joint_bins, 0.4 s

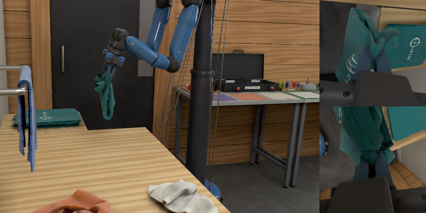R joints -33 15 106 -11 -107 -57, 501 4 1077, 30 -3 -95, 95 -8 30, 14. L joints -2 9 115 1 -106 88, 521 196 1077, 29 -2 -96, 95 -8 29, 12. Torso joints 836. Base. Camera 905 2095 1384, -33 -92 -23, -94 33 4

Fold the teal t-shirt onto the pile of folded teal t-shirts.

130 127 129 129 128 127 21 126 129 127 127 128 129 20 128 157 104 132
